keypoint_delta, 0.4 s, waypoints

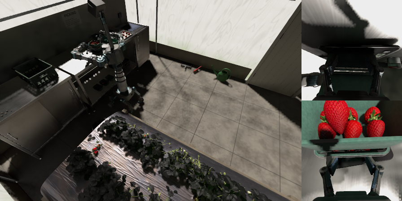R -880 1134 2188, -28 71 -65, -92 1 40, 76. L -934 1133 2061, 29 71 65, -92 1 40, 77. Base. Camera 1360, -1 76 65, 100 1 0

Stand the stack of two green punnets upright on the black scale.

R499505498495500500503499498 L503505502505499498496499500 B500500500
